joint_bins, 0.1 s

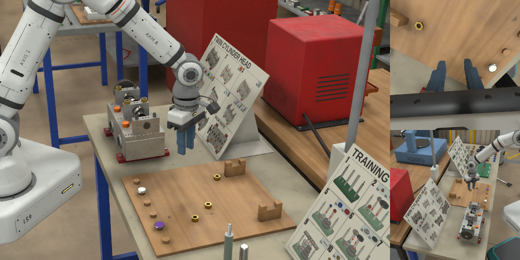R joints -41 23 112 1 45 47, 420 315 124, -1 1 -100, -11 -99 0, 30. Torso joints 491. Base. Camera 1043 -884 871, -40 80 -46, 89 46 2

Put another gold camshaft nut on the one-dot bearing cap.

136 134 123 127 126 110 69 128 128 128 128
